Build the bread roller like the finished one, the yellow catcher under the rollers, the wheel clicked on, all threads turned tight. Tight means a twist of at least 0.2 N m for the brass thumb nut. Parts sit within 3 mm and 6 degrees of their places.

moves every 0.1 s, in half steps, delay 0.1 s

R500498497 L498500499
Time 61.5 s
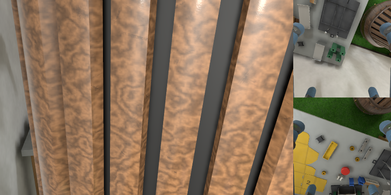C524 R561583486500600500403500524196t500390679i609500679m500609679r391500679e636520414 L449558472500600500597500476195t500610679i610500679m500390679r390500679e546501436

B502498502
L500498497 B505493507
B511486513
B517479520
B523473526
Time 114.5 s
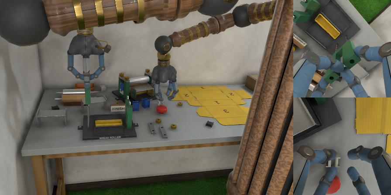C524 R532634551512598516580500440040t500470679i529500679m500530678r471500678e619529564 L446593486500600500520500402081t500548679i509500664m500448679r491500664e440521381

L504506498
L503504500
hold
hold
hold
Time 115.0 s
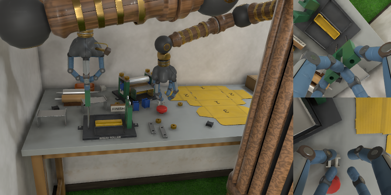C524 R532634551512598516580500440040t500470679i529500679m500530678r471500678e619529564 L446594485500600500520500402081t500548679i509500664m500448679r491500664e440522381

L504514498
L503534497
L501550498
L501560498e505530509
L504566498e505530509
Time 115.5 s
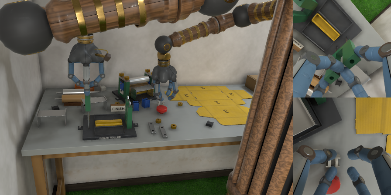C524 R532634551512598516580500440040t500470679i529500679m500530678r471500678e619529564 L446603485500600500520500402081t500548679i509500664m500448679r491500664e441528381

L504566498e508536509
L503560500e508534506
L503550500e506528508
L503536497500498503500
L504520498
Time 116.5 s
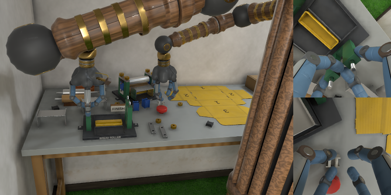C524 R532634551512598516580500440040t500470679i529500679m500530678r471500678e619529564 L446623485499600500521500402081t500548679i509500664m500448679r491500664e444537382

R500514500 Lt500501500i501500500m500500501r499500500
R502514501 Lt500501500m500499500
R501510498 Lt500501500i502500501m500499500r498500501
R503508497 Lt500501500i503500501m500498500r497500501
Lt500505499i511500504m500495499r489500504
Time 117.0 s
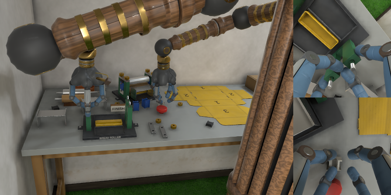C524 R532638551511598516580500440040t500470679i529500679m500530678r471500678e619532563 L446623485499600500521500402087t500551679i511500665m500445679r489500665e444537382

Lt500512499i530500510m500489499r470500510
R503500500r498500501 Lt500514499i541500511m500486499r459500511
Lt500508500i536500509m500491500r464500509
Rr497500502 Lt500501500i523500504m500498500r477500504
Lt500497500i512500502m500503500r488500502
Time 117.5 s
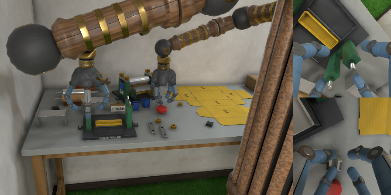C524 R532638551511598516580501440040t500470679i529500679m500530678r472500678e619532563 L446623485499600500521500402112t500564679i557500678m500433679r443500678e444537382

R503502500 Lt500497500m500504500
R506504502 Lt500498500i503500501m500505500r497500501
R514504509r496500502
R522504518 Li501500500
R527504524r495500502
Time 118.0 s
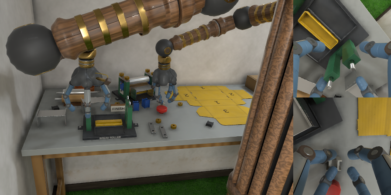C524 R534638553511598516580501440040t500470679i529500679m500530678r472500678e622532564 L446623485499600500521500402104t500562679i561500679m500438679r439500679e444537382

R527504524 Lm500501500
R528504523
R523506519r496501502e509492505
R514506511e497496500
hold
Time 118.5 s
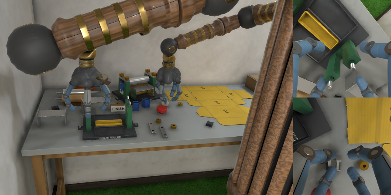C524 R538638558510598515580501440040t500470679i529500679m500530678r471499678e627530566 L446623485499600500521500402104t500562679i561500679m500438679r439500679e444537382

hold
R504490501501504498500t500499500i502500500r494502503
R504474498502512501500
R498470496498532509500r497501501 L503496500
R495478491494552513500r502499499
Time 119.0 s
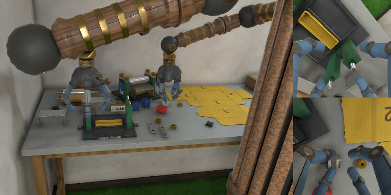C524 R538634558509599514572503431041t500469679i531500679m500530678r466501681e629530567 L446623485499600500521500402104t500562679i561500679m500438679r439500679e444537382

R495490491493566515500m500501500r503499498e518528497
R494500492493572515500e521536494
R494512492491568514500e520540491
R495516493491560511500e516540490
R497514495494544508500e510532490
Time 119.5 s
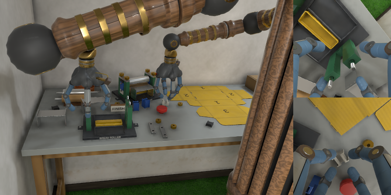C524 R536635555502600502517502402042t500469679i531500679m500531678r469500679e635539565 L446623485499600500521500402104t500562679i561500679m500438679r439500679e444537382

R497510495496528505500e506522492
R500506497497514503500e501510496
hold
hold
L503496500
L503480500
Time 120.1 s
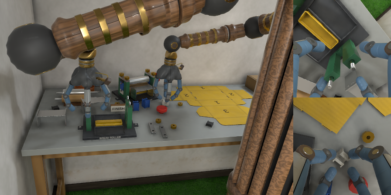C524 R535637555500600500504500400042t500469679i531500679m500531679r469500679e637542564 L446623485499600500521500402104t500562679i561500679m500438679r439500679e444537382

L498460499
L485436503
L467422509
L447430514498500499500e481456520
L435446516e481460526
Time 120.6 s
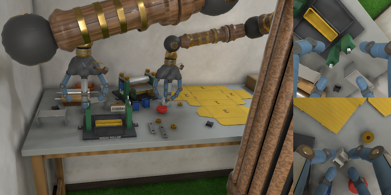C524 R535637555500600500504500400042t500469679i531500679m500531679r469500679e637542564 L441608487499600500521500402104t500562679i561500679m500438679r439500679e441528383

L442464514e487474523
L461480509501500498500e493490515
L482490503
hold
hold
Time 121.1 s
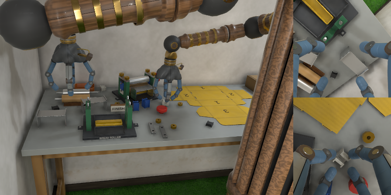C524 R535637555500600500504500400042t500469679i531500679m500531679r469500679e637542564 L429602490501600500521500402104t500562679i561500679m500438679r439500679e439524386

hold
R500504497500498500500
R497510497500496500500
R498518499
R501524498
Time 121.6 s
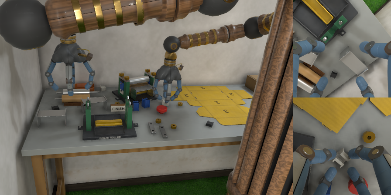C524 R534639555500600500506500400042t500469679i531500679m500531679r469500679e636543564 L429602490501600500521500402104t500562679i561500679m500438679r439500679e439524385

R503526497502500501500
R503524500
R503514500
hold
hold
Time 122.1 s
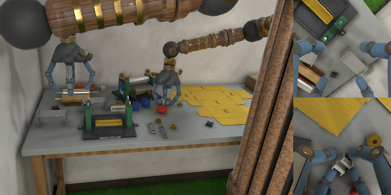C524 R534644555500600500506500400042t500470679i531500679m500531679r469500679e635546563 L429602490501600500521500402104t500562679i561500679m500438679r439500679e439524385

Rt500505500i495500500m500496500r505500500
hold
Rt500505500i495500500m500496500r505500500
Rt500505500i495500500m500495500r506500500
Rt500505500i495500500r505500500
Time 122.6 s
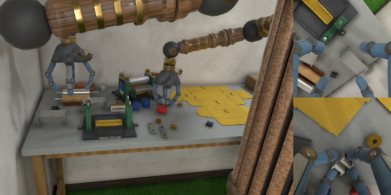C524 R534644555500600500506500400029t500477679i525500679m500525679r476500679e635546563 L429602490501600500521500402104t500562679i561500679m500438679r439500679e439524386

Rt500505500i495500500m500495500r506500500
Rt500505500i495500500m500495500r506500500
R501496498t500501500i495500500m500500499r506500500
R499482494500502500500t500502499i498500499m500497499r503500499
R496464489500506500500t500511493i485500491m500484491r515500491
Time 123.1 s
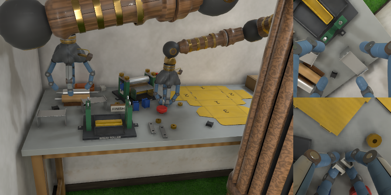C524 R534643554500600500505500400026t500479680i521500680m500524679r480500680e635546563 L429602490501600500521500402104t500562679i561500679m500438679r439500679e439524385

R485440474500516500500t500520488i473500482m500471483r527500482
R470428457500528500500t500525484i465500476m500464477r535500475e465476502
R454430439500542500500m500465477e447482495
R443440425500550500500i467500477e433494484
R439446416498554499500e428500477
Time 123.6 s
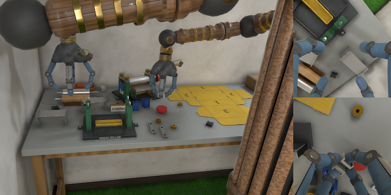C524 R524626541500600501474501403021t500481678i519500678m500522678r481500679e626541562 L429602489501600500521500402104t500562679i561500679m500438679r439500679e439524385

R439448416500556500500e424500473
R441448418500556500500e423498470
R441448418499556502500e421496466
R439448416499556502500
R439450416500554500500
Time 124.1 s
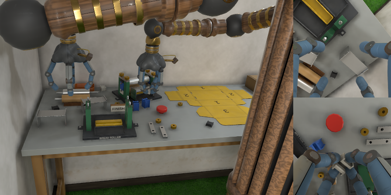C524 R507612518500600500428500430021t500481678i519500678m500522678r481500679e605540554 L429602490501600500521500402104t500562679i561500679m500438679r439500679e439524386

R439452416500556500500
R441458418499556502500e421490451
R444482423500552503500e430496447
R453506435502544501500e441508446
R470524455499530502500e459514458
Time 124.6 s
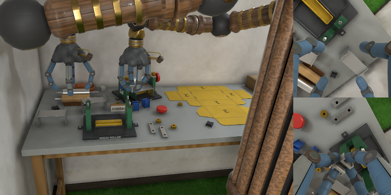C524 R491605497501600501404501473021t500481678i519500678m500522678r481500679e586540540 L429602489501600500521500402104t500562679i561500679m500438679r439500679e439524386

R486528476499516502500
R496518492
hold
hold
hold
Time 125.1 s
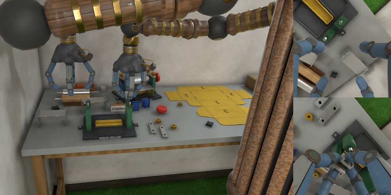C524 R488609494500600500402500480021t500481678i519500678m500522678r481500679e584542537 L429602490500600500521500402104t500562679i561500679m500438679r439500679e439524386

Ri491500493r510500493
Ri506500500r494500500
Ri510500503r490500503
Ri514500505r486500505
Ri514500505r486500505
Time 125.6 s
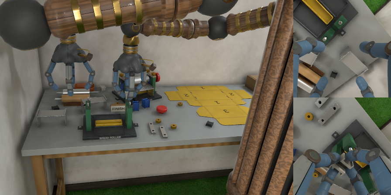C524 R488609494500600500402500479021t500481678i529500681m500522678r472500681e584542537 L429602490501600500521500402104t500562679i561500679m500438679r439500679e439524386

Ri515500504r485500504
Ri515500504r485500504
Ri515500503r485500503
Ri515500502r485500502
Ri515500502r484500502
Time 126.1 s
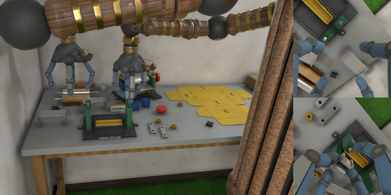C524 R488609494500600500402500479021t500481678i551500686m500522678r450500687e584542537 L429602490501600500521500402104t500562679i561500679m500438679r439500679e439524386

Ri516500501r484500501
Ri516500501r484500501
R504500498
R506510499502502501500
R507520501502502504500
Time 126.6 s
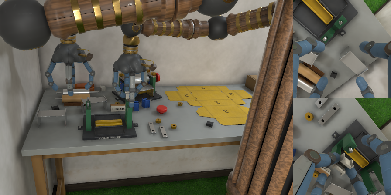C524 R488610494500600501402500480021t500481678i571500688m500522678r430500688e584542537 L429602490501600500521500402104t500562679i561500679m500438679r439500679e439524386

R506524499
R503524500
R501518498
R501510498
R503506500
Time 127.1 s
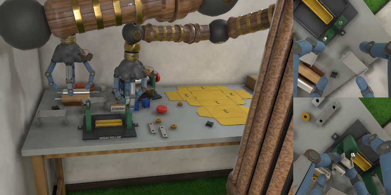C524 R489616495499600501402499480021t500481678i572500688m500522678r429500688e585546537 L429602490501600500521500402104t500562679i561500679m500438679r439500679e439524386

R504504498
R503506500
R503510500
hold
hold
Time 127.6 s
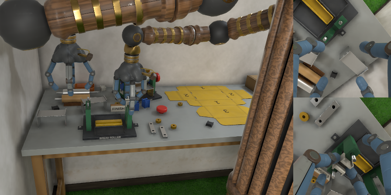C524 R489619495499600501402499480021t500481678i572500688m500522678r429500688e586547536 L429602490501600500521500402104t500562679i561500679m500438679r439500679e439524386

hold
R503514500
R503532500
R503548497e496514486
R503556497
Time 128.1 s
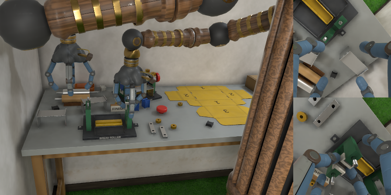C524 R489625495499600501402499480021t500481678i572500688m500522678r429500688e586549535 L429602490501600500521500402104t500562679i561500679m500438679r439500679e439524386

R504554498
R503546500
R503532500
R504520498
hold
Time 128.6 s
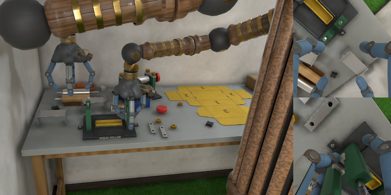C524 R489637495499600501402499480021t500481678i572500688m500522678r429500688e587554532 L429602490501600500521500402104t500562679i561500679m500438679r439500679e439524386

hold
R501498498
hold
Rt500505495i506500498m500489493r494500498
Rt500492499m500506500
Rt500492499i506500498r494500498
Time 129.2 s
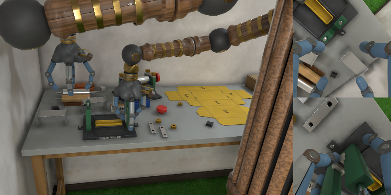C524 R489637494499600501402499480024t500478677i575500686m500522677r425500687e587554532 L429602490501600500521500402104t500562679i561500679m500438679r439500679e439524386

Rt500492498i506500497m500506499r494500497
Rt500490499i506500497m500506499r494500497
Rt500489502i504500498m500508501r494500498
Ri499500498m500510502r499500498
Ri497500499m500507502r502500499
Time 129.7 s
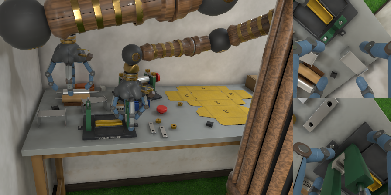C524 R489637494498600501402499480051t500463678i581500683m500534678r418500684e587554532 L429602490501600500521500402104t500562679i561500679m500438679r439500679e439524386

Rt500500501i496500499r503500499
Ri495500499r504500499
Rr504500499
Ri495500499r504500499
Ri495500499r504500499
R503494500i496500498r504500498 L503498503499502502500t500498500i497500500m500503500r503500500
R503480500i496500498r504500498 L506502515499512502500t500492500i492500500m500508500r509500500
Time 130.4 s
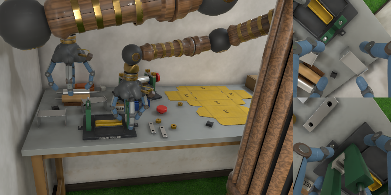C524 R489637494499600501402499480054t500463679i572500681m500537679r427500681e587554532 L429602490500600500520500402104t500562679i561500679m500439679r439500679e439524386

R503462500i496500498r504500498 L507508532497524500500t500488500i488500500m500512500r512500500
R503436500r504500499e487468513 L511516556494540501500t500488500i488500500m500512500r512500500
R502414501e486456517 L513524578493554502500t500488500i488500500m500512500r512500500
R504396508e489454520 L516528594493564499500t500489500i488500500m500512500r513500500
R508390519e494452523 L518530598491570498500t500488500i488500500m500512500r513500500
